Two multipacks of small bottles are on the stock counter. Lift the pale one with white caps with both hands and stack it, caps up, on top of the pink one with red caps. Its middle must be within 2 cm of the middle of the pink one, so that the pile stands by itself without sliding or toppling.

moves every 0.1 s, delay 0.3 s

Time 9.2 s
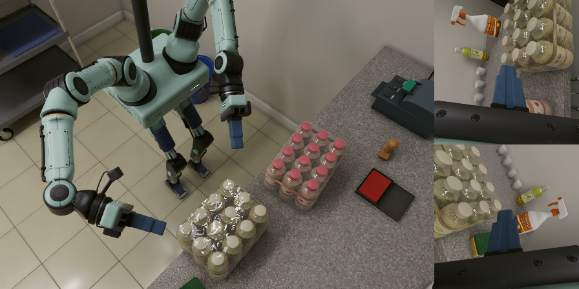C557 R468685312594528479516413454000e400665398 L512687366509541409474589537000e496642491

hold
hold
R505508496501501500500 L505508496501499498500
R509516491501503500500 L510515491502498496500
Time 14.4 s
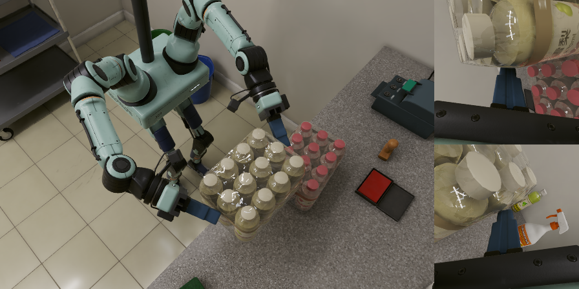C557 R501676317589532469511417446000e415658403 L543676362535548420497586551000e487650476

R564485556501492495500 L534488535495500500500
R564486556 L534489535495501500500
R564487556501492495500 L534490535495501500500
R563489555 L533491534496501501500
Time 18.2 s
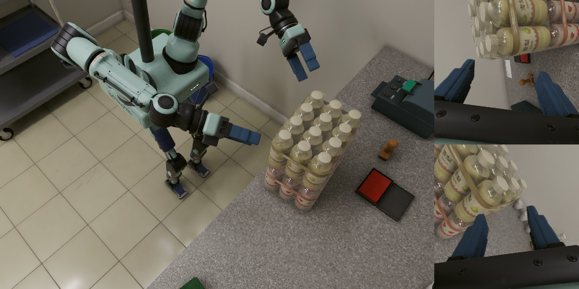C557 R523672364594528481514416447058e408642421 L565673420540545420494588547090e501635530

hold
hold
hold
hold
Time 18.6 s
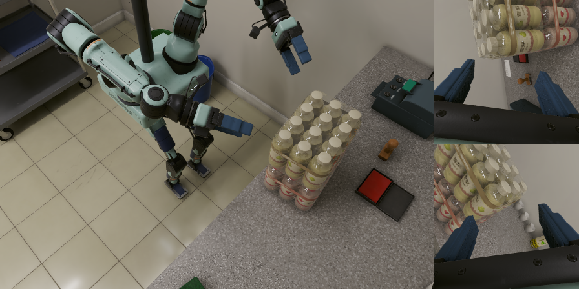C557 R517669368594528481515416447090e406639427 L559670424540545420494588547090e502636537

hold
hold
hold
hold
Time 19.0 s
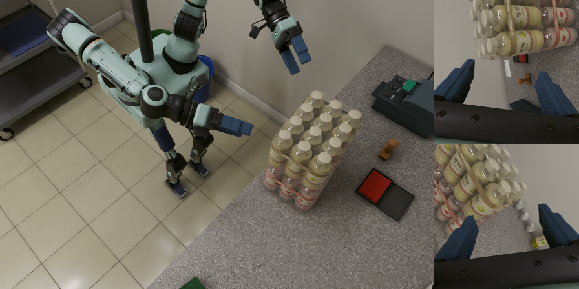C557 R517669368594528481515416447090e406639427 L559670424539545420494588547090e502636537

hold
hold
hold
hold
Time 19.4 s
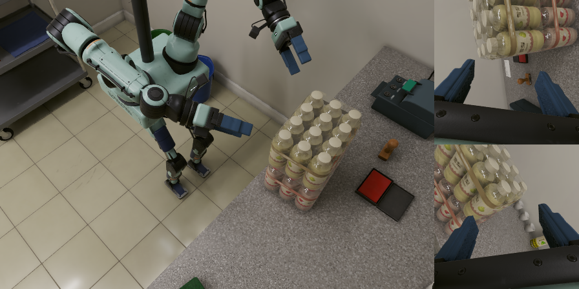C557 R517669368594528481515416447090e406639427 L559670424539545420494588547090e502636537

done
